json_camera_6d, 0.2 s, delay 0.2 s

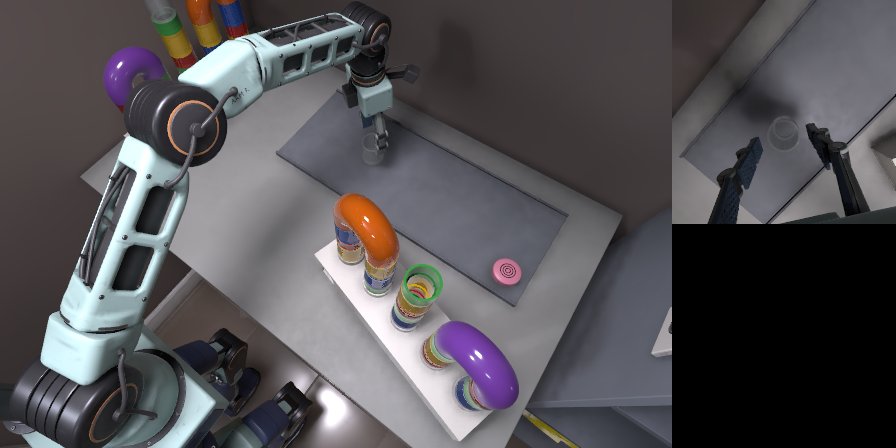R 85 -205 892, 14 40 91, 34 84 -42, 72. Base. Camera 827, -5 -43 -90
{"arm": {"position": [0.085, -0.205, 0.892], "rotation": [0.930, -0.366, 0.017, 0.339, 0.841, -0.422], "gripper": 0.072}, "base": [0.000, 0.000, 0.000]}

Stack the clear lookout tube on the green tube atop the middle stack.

{"arm": {"position": [0.087, -0.189, 0.927], "rotation": [0.930, -0.369, 0.011, 0.338, 0.839, -0.427], "gripper": 0.047}, "base": [0.000, 0.000, 0.000]}
